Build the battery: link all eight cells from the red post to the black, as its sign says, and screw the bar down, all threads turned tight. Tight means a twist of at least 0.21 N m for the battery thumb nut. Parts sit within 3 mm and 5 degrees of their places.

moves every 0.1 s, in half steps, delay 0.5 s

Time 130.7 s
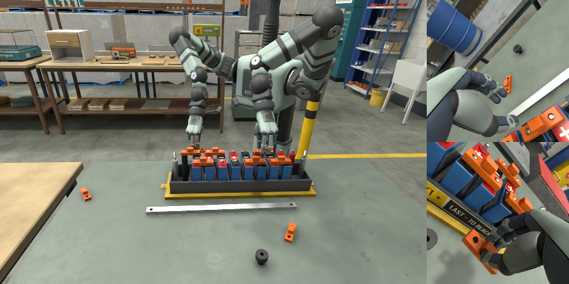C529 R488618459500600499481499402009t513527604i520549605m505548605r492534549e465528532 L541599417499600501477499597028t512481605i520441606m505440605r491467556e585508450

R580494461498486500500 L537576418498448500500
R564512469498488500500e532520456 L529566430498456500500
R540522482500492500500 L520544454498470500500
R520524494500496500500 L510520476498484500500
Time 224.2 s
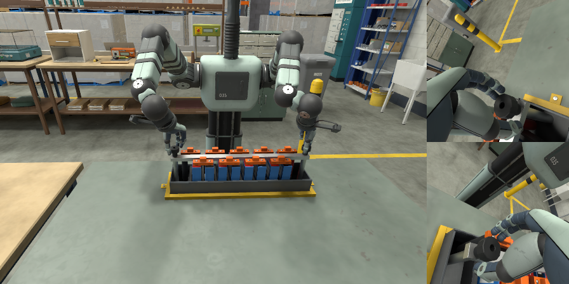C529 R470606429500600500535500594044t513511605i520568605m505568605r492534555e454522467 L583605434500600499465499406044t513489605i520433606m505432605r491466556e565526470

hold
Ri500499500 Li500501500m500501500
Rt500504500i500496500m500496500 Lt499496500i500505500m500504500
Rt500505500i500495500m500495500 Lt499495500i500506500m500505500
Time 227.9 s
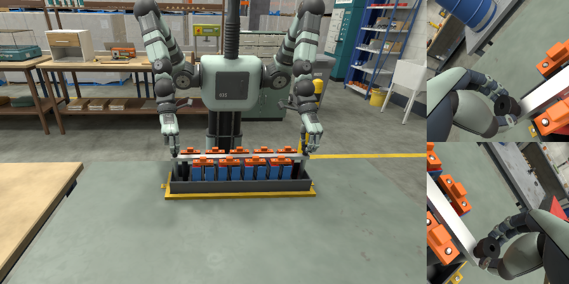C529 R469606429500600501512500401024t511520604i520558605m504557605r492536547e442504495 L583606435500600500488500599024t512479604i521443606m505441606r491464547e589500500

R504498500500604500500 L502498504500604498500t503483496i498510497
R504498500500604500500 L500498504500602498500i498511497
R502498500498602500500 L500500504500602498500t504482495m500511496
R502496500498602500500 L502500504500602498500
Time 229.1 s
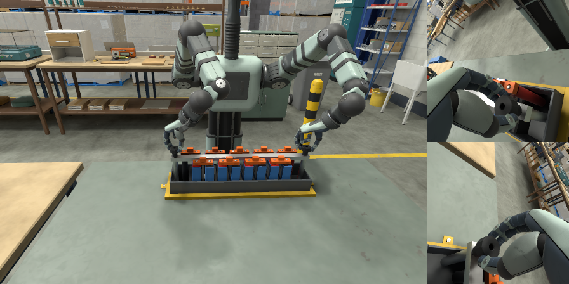C529 R470606429500600500420500560025t513521604i520558605m505557605r491537546e483520470 L583606435499600500580500440025t513480604i520443606m505442606r491464547e604521480

R500496504500512500500 L502498504498512500500
hold
hold
L500498504
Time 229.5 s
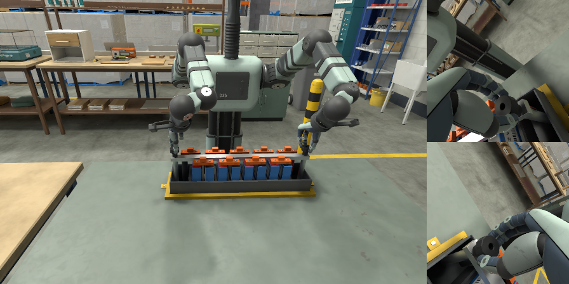C529 R470606429500600500477500597025t514521604i520559605m505557605r491537546e483528464 L583606435499600500522500402024t514480604i520444606m506443605r491464547e589525471

hold
hold
R498496504
hold
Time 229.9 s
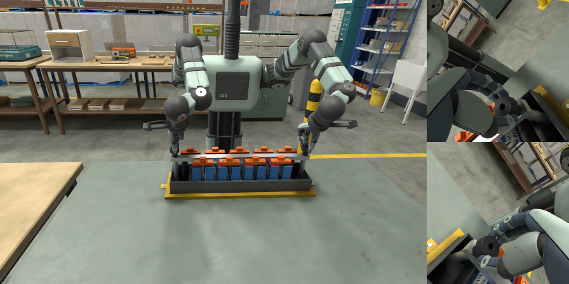C529 R470606429500600500486500599025t514521604i520559606m505557605r491537546e481529463 L583606435499600500513500401024t513480604i520444606m506443605r491464547e584525470

R498494506
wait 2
Rt501512497i499493498m500495498 Lt500488497i499507498m500506498
R498496504498498500500t500502500i500499500m500499500 L500498504500496500500t500498500i500501500m500501500
R498496504498490500500t500499500i500501500m500501500 L500500504500488500500t500501500i500499500m500499500
R498498504500474500500 L500500504500474500500
R500500504500442502500t500499500i500501500m500500499 L500500502500442500500t501500500i500499500m500499500
R500500504500412502500m500501500 L500500502500412500500t501500500i500499500m500499500
R502500506500398502500t500496500i500504500m500504500 L502500504500400502500t501504500i500496500m500496500
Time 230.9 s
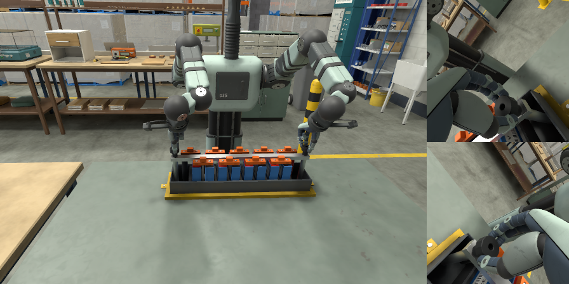C529 R470606429500600500486500599025t513520604i520559605m505557605r491537546e480529463 L583606435499600500513500401025t513481604i520444606m506443605r491464547e584525470

R500498506500398502500t500493500i500507500m500508500r500498503e526454546 L500498504500398502500t500507499i499490499m500492499r500501503
R498498504502398500500t500493500m500509500r501497505 L498498504500398500500t499507500i499490499m500491499r500501504
R496500502502398500500t499495500m500505500r501498506 L496498502500398500500t499503500i500494499r500501504
R494500500500398500500t499498500r500499505 L496498502500398500500m500498500r500501505
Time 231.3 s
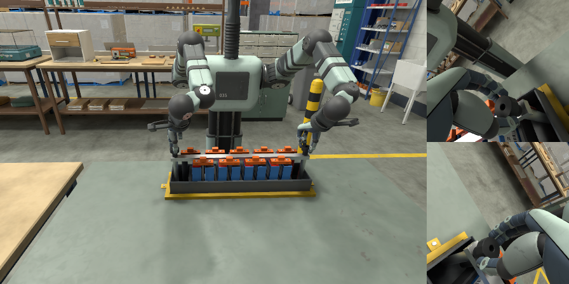C529 R469605429500600500463500593029t514518605i520560606m505559605r491537546e484526465 L583606435500600500537500407029t513483604i521442606m506441606r491464547e591525472

R496500502498398500500r500500504e474458540 L496498502500398500500r500501504e535470562
R498498502498400500500 L498498502498398500500r500501504
R498498500500398500500r500500502 L498496500498398500500
R496500500500398502500e440470531 L496496500500400500500
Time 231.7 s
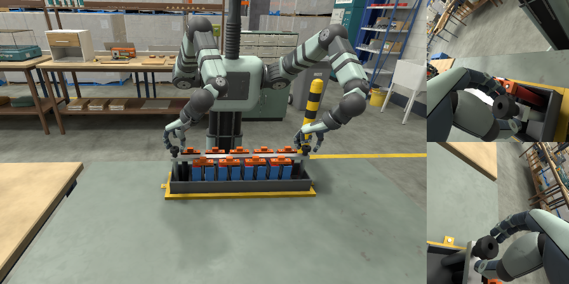C529 R470605429500600501405500531043t513512605i520567606m505568605r491534550e489513478 L583606435500600500595500469044t513489604i520433605m506432605r491465550e608518485

R496500500500398500500 L496498500500400500500
R496500500500400500500 L496498500498400500500
R496500500500402500500 L496496500498402500500
R496500502500404500500 L496498500500404502500e410470483
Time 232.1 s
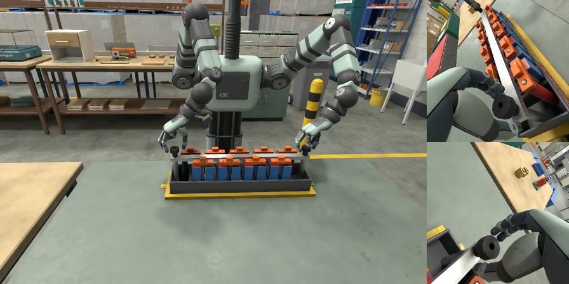C529 R470605429500600500407500463045t513511605i520567606m505568605r492534554e484506485 L583606435500600500593500537045t512489604i520432605m506432605r491466554e613513496

R496500502500406502500e376524519 L496500500500404502500e422484473
R498500502500404502500 L498500500500404500500e434500465
R502500500500398500500e410540505 L502496500500400500500e414504459
R502498500500396500500 L502498500500396502500
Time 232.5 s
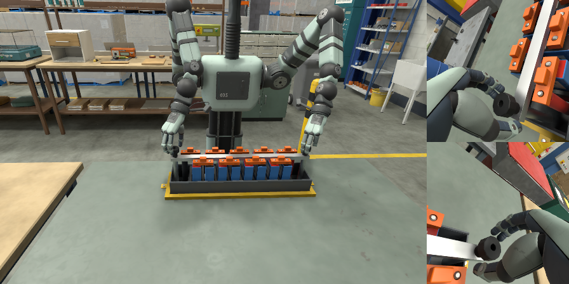C529 R470605429500600500460500409045t512511605i520568606m505568605r491534556e467500492 L583606435500600500541500591044t512489604i520432605m506432605r491466555e607505503

R502498502500396502500 L502500500498396502500
R502500502500396502500 L502500502500396500500
R502498502500398500500 L504500502500396500500
R504498504500396500500 L504500502500396502500
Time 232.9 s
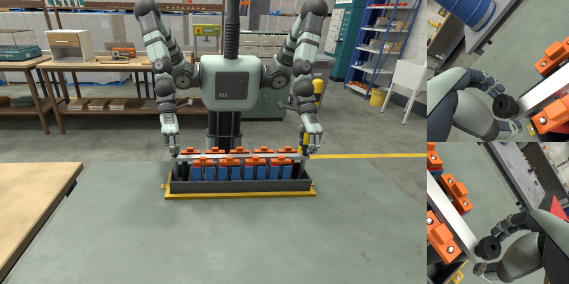C529 R469606429500600500530500405045t512511605i520568606m505568605r491534556e439505496 L582606435500600500470500595044t512489604i520432605m506432605r491466555e590502498

R504498504500396502500 L504500504500398502500
R504498504500398502500 L504500504500398500500
R504498504500398500500 L504500504500398500500
R502498504502396500500 L502500504500398502500
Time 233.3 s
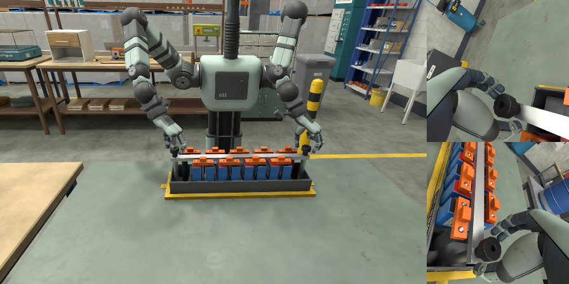C529 R469606429500600500589500454045t512511605i520568606m505568605r491534556e431512491 L582606435500600500411500546044t512489604i520432605m506432605r491466555e570505489

R502498504502398502500 L502500504500398502500
R504498506500400502500 L502500506502398502500
R504498506500400502500 L502500506500400502500e516544470
R502498504500422502500 L502498504500422502500
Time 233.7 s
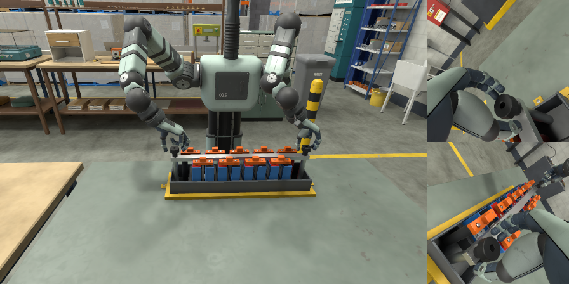C529 R469606429500600499595500531045t512511605i520568606m505568605r491534556e438518478 L583606435500600499405500469044t512489604i520432605m506432605r491466555e564514479

R502496504500454500500 L504498506500454502500
R498498506500478500500 L500500506500480500500e514506494
R496500504 L496498506500494500500
L496498504
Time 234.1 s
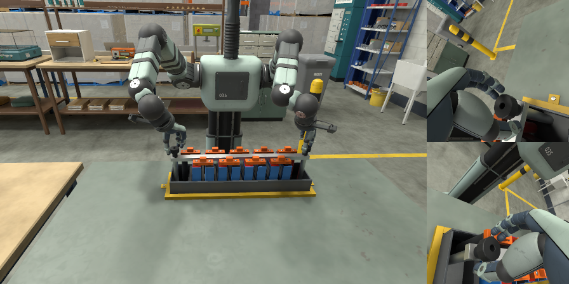C529 R469606429500600500544500590045t512511605i520568606m505568605r491534556e454522468 L583606435500600500456500410044t512489604i520432605m506432605r491466555e565527469

hold
hold
hold
hold
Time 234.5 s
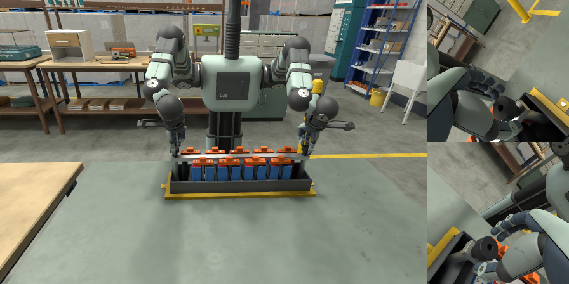C529 R470605429500600500504500600045t512511605i520568606m505568605r491534556e466523465 L583606435500600500496500400044t512489604i520432605m506432605r491466555e570529467

R502500502
hold
hold
Ri500499500 Li500501500
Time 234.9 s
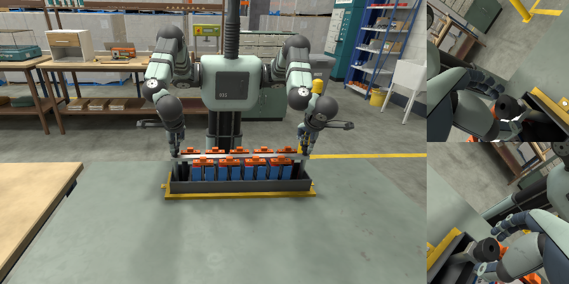C529 R469606429500600500504500600045t512511605i520568606m505568605r491534556e466523465 L583606435500600500496500400044t512489604i520432605m506432605r491466555e570529467

Rt500504500i500495500m500496500 Lt500496500i500505500m500504500
Rt500505500m500495500 Lt500495500m500505500
Ri500494500m500495500 Li500505500m500505500
Rt500505499i500494499m500495500 Lt500496500i500504500m500505500
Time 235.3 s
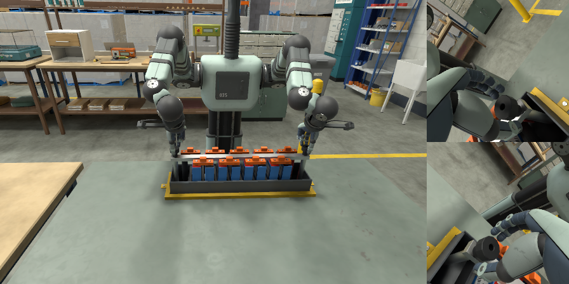C529 R470606429500600500504500600045t512511605i520568606m505568605r491534556e466523465 L583606435500600500496500400044t512489604i520432605m506432605r491466555e570529467

Rt500505499i500494499m500495500 Lt500496500i500504500m500505500
Rt500505500i500494500m500495500 Lm500505500
Ri500501500m500495500 Lt500496500i500504500m500505500
Rt500498500i500501500m500495500 Lt500501500m500505500
Rt500501500i500497500m500499500 Li500503501m499500500
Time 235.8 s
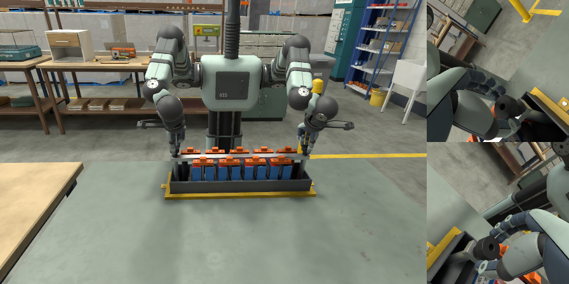C529 R470606429500600500504500600036t513515605i520563606m505564605r491534556e466523465 L583606435500600500496500400036t513485604i520437605m506436605r491466555e570529467

Rt501512497i499492498m500496498r500500499 Lt500497499i499500500m500501499
Rt501518496i499489498m500493497r500500497 Lt501485497i499503499m500505498r500500499
Lt502476493i499508497m500510496r500500497
Rt501517495i499490497m500492497 Lt503474492i499511497m499512496
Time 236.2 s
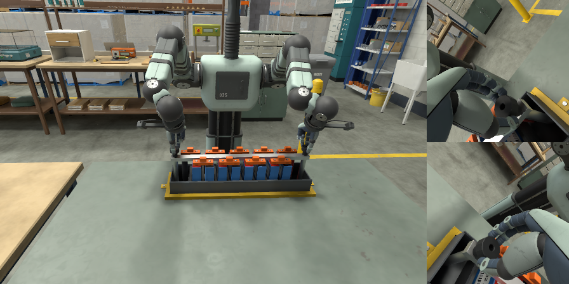C529 R470606429500600500504500600028t513518605i520560606m505558605r491534556e466523465 L583606435500600500496500400028t513482605i520441605m506442605r491466555e570529467

Ri498489497r500500498 Lm499513495
R500500504500508500500t502518495r500500498 L502500506500508500500i498511497r500500498
R500500504500520500500i498489497r500500498 L500500504500520500500r500500498
R500500504500548500500t502517495r500500498 L500500504500548500500r500500498
R500500504498582498500r500500498 L500500504498582500500
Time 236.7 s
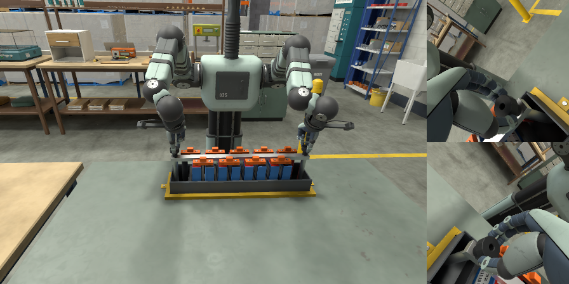C529 R470606429500600500504500600025t513520604i521558606m505557605r491534553e466523465 L583606434500600500496500400025t512480604i520442605m506443605r491466554e570529467

R500500504498602498500 L500498504498602498500t502476492r500499498
R500500504500606498500t503519495m499492497r500501498 L500498504500608498500
R502500504500606498500t504522494i499488497m499491497e418486549 L502500504500606498500
R502500504500608500500t505524492i498487496m499489496 L502498502500606500500t500476492i499512497m500511496r500499498
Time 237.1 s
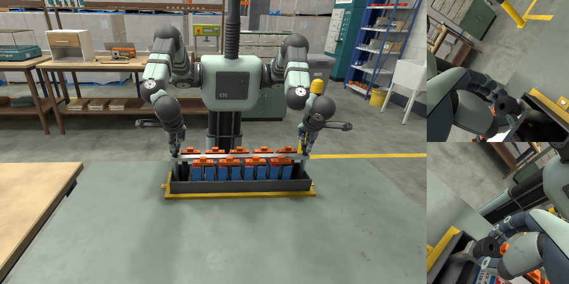C529 R470606429500600500516500599024t512520604i520558605m506557605r492534551e464523465 L583606435500600500484500401024t513480604i520443605m505444605r491466551e569528467

R502500504500606500500t505525492r500501499 L500498502500606500500
R502500504500606500500t506525492 L500500502498606500500
R502500504500606500500m500490496r500501499 L500498502498606500500
R502500504500606500500 L500498502500606500500
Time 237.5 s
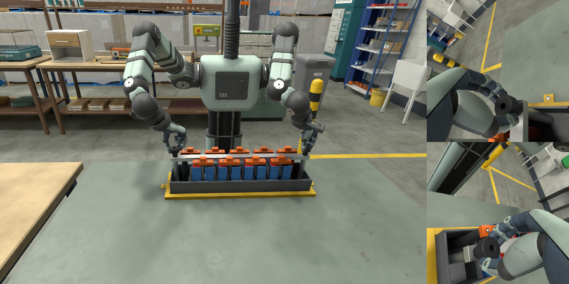C529 R470606429500600500580500560024t511520604i520557605m505556605r491534548e446521471 L583606435500600500420500441024t514480604i519442605m505444605r491465549e562520475

R502500506498606500500 L500500502500606500500t499478493m500513495
R502500506498606500500e518470530 L500500502498606500500
R504500506500602500500 L500498502498602502500
R504500506500598500500 L502498502500598500500
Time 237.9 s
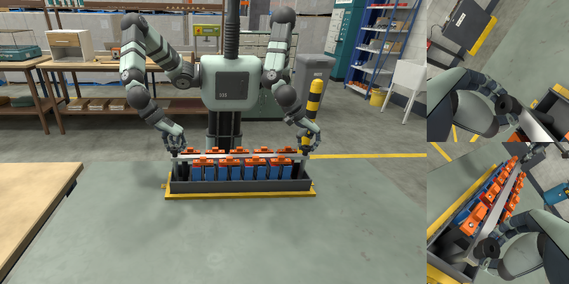C529 R470606429500600500598500482024t510520604i520557605m505556605r491535547e433515485 L583606435500600500402500518024t514479604i520442605m505443605r491464547e561509486

R504500506500594500500e574474483 L502500504500594500500
R504500506498592500500e562492469 L502500504500592500500e612520523
R502500504498594500500e564502453 L502498504500594500500e592526515
R502498504500598500500t508524492e594504447 L500500502500600500500
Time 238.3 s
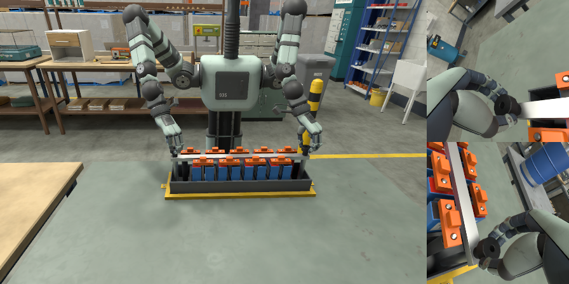C529 R470606429500600500555500417024t510520604i519557605m505556605r491536547e432509495 L583606435500600500445500583024t512479604i520442605m505442606r491464547e572501495

R504498502500604500500 L500500502500606500500
R504498502498608500500 L502498504500606498500t504477492
R504498502498602500500 L502500504498602498500
R504498502500582500500 L500500504500582500500
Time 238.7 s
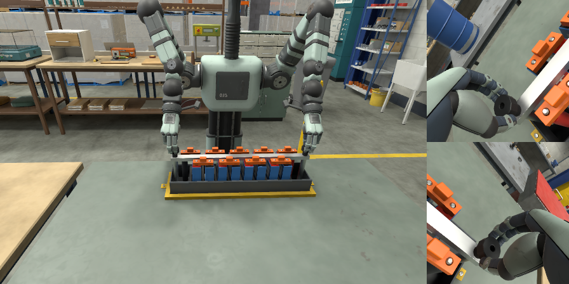C529 R469606429500600500486500401024t510521604i520558605m505557605r491536547e445504493 L583606435500600500514500599024t511479604i520442605m505442606r491464547e598502502

R502498502500564500500 L500498504500562500500
R502498502500556500500 L500498506500554498500
R504498502500554500500 L500500506500554498500
R504498502500554500500 L500500504500554498500e494522466
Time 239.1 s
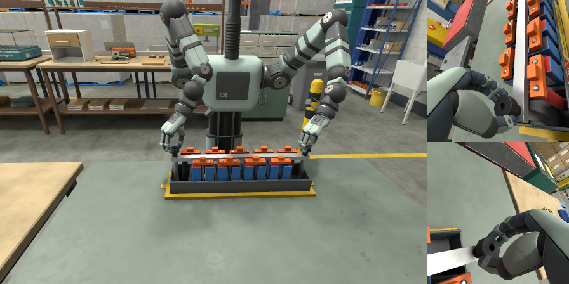C529 R469606429500600500415500447024t512521604i520558605m505557605r491536547e471506482 L583606435500600499585501552024t512479604i520442605m505443605r491464547e613511499

R502498502500552500500 L500498504500552498500
R502498502500552500500 L500498506500552500500
R504498502500554498500 L500500506500552500500
R504498502500554498500e524532478 L500500504502552498500
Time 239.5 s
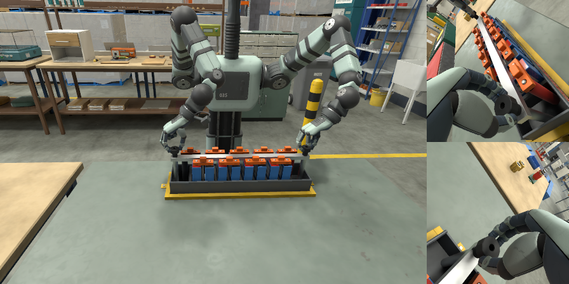C529 R470606429500600500400500490024t512521604i520558605m505557605r491536547e477511477 L583606435500600499600500510024t512479604i520442605m505443605r491464547e612515491

R502498502500554498500e532528484 L500498506502552498500
R504496504500554500500 L500498506500554498500t498478493i498513496
R504496504500550500500t511523492i498486496m499487495 L500500506500552498500
R502498504500540498500e516524486 L502498506500540498500
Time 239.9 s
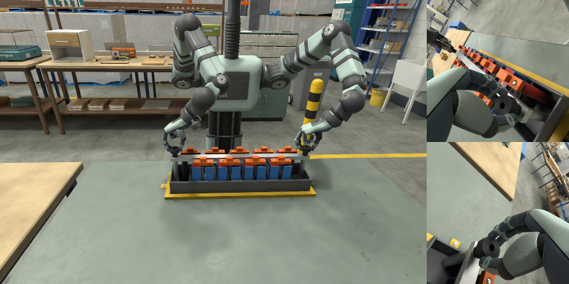C529 R470606429500600500403500525024t511521604i520558605m505557605r491536547e480515473 L583606434499600499597501474024t513479604i520442605m505443605r491464547e610518487

R502498502500530498500t514523492 L502498506500528498500t495477492
R502496502500516500500
Lt493477492m501511495
Rt517523492 L504500506502502500500
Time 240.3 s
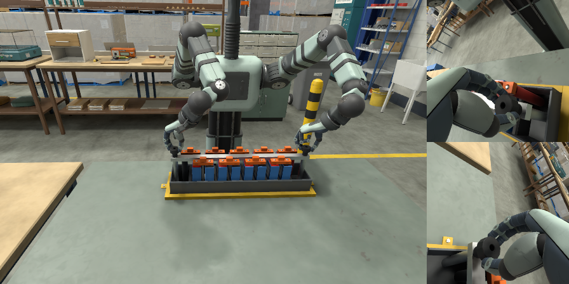C529 R470606429500600500421500561023t507522604i521558605m505558605r491536547e484521469 L583606434499600499579500438024t516479604i520442605m504444605r491464547e604521479

hold
Rt518523491i496485495 L502498506500500498500t492477492
hold
Lt491477492
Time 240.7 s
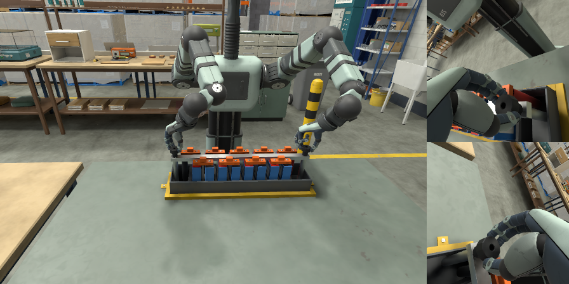C529 R470606429500600500433500574022t506523603i522557605m505557605r491536547e486524467 L582606434500600499567500426023t517479604i519442605m504444605r491464547e599523476

Rt512517495i497489497m500492497 Lt496484496i500509498m501508497
Rt504505499i499497499m500497499 Lt498495499i500503499m500502499
Rt500499500i501500500m500501500 Lt501500500i500499500m500499500
Ri500501500 Lt501500500
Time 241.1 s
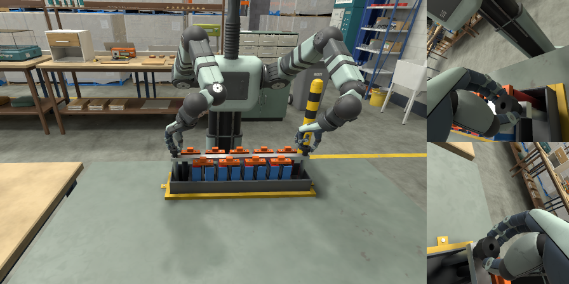C529 R470606429500600500433500574022t507523603i521557605m505557605r491536547e486524467 L582606434499600499567500426024t516479604i519442605m504444605r491464547e600523476

Rt501499500 Lt501500500i499499500m500499500
Rt501499500i499500500m500500499 Lt500501500i500499500
Rt501497500i500502500m500502500 L500500504500500500500t500503499i500496500m500498499
Rt503492501i499506500m500507500r500499503 Lt499507499i500493500m501492499r500501503
R500500504t504491501i499510499m500511500r500499504 Lt498507500i500492500m501489499r500502505
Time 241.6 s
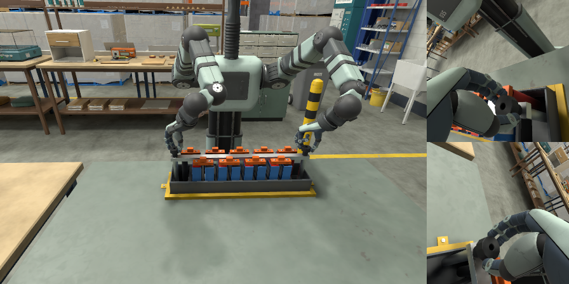C529 R470606429500600500433500574025t506521603i522559606m505559605r491536547e486524467 L583606435500600499567500425027t516481605i520442605m504443605r491464547e599523476

Rt504493501i498507500m500507500r500500505 Lt497505500i500495500m501493500r500502505
Ri499502500m501502500r500499505 Lr500501505
Rt502499500r500499504
Rr500499503
R496500504 L496498502r500500501
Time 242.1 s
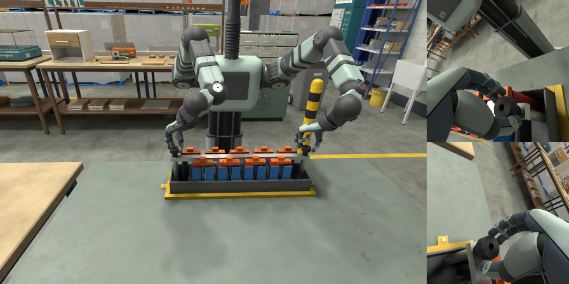C529 R470606429500600500433500574039t509514604i521566606m505566605r492535549e486524467 L583606435500600500567500425040t516487604i519435605m505435605r491465550e599523476

R494500504 L494496502
hold
hold
hold
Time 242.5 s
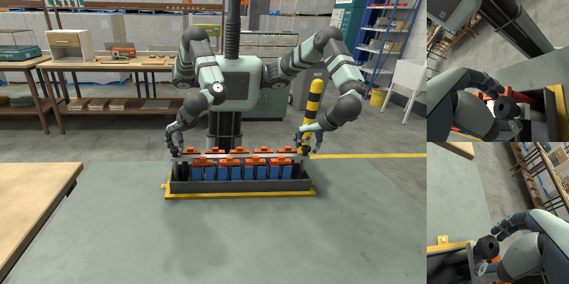C529 R470606429500600500433500574044t512511605i520568606m506568605r492534554e486524467 L583606435500600500567500425044t513489604i520433605m505432605r491466554e599523476

R498480504 L500480502
R498458504 L500458504500498500500
R494434508498490500500 L504432508500490500500
R486418514498476500500 L510418514500478500500
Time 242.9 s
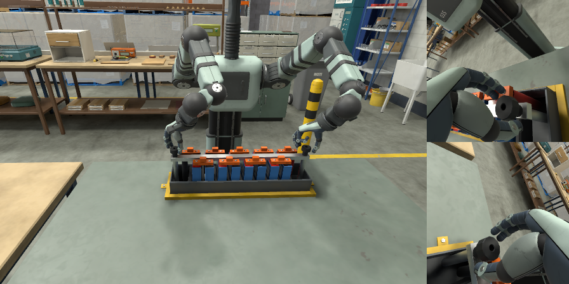C529 R470606429500600500433500574044t512511604i520568606m506568605r492534555e485524467 L582606435500600500567500425044t513489604i520433605m505432605r491466555e599523476

R476430522500458500500 L520432522500458500500
R466456526502442502500 L530458528500442500500
R460480526502434502500 L534480528500432500500
R460496524500432500500 L532494528500430500500
